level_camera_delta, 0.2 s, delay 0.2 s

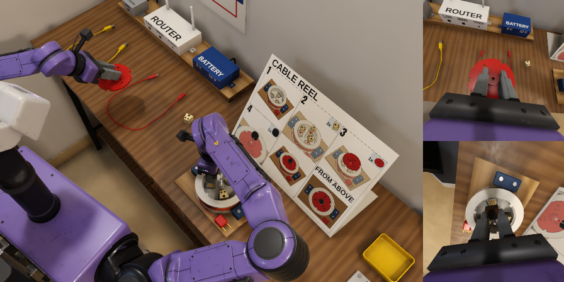R -37 1007 556, 0 100 0, 35 0 94, 22. L -332 910 858, 54 72 44, 63 0 -78, 25. Camera 1089, -4 83 55, 100 4 0

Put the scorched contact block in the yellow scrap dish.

R589471455508555487478 L500500500500500500476
